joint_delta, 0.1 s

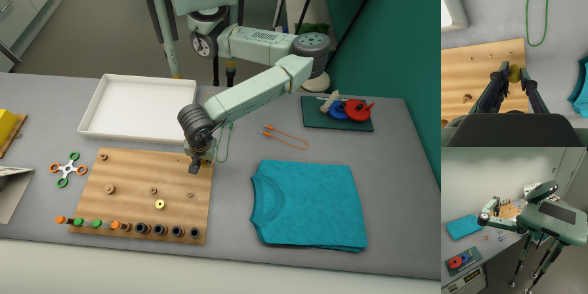R joints -40 105 86 119 74 87 -48, 613 -152 75, 0 0 -100, 53 85 0, 20. Torso joints 619. Base. Camera 875 -183 720, -42 14 -90, 33 95 0

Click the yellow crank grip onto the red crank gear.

R444518436498452546541480 T501 B500500500
